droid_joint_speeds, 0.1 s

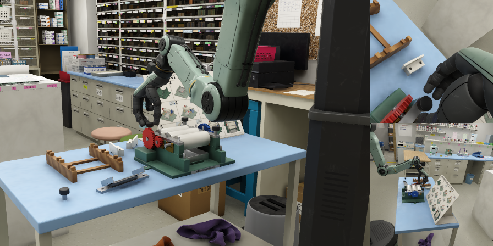R joints 40 10 108 11 -94 -22, 491 -274 132, -18 5 -98, 95 -25 -18, 34, tips 19 29 148, 30 83 150, 8 82 150, -13 49 80. Torso joints 784. Base. Camera -135 867 420, 39 -89 -22, -92 -40 2

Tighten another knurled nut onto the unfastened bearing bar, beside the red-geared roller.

[0.12, 0.01, -0.07, 0.42, -0.02, -0.79, 0.76, 0.000, 0.030, 0.000, 0.000, -0.030, 0.000, 0.006, -0.040, 0.000, 0.000, 0.000, 0.000, 0.000, 0.000, 0.000, 0.00]
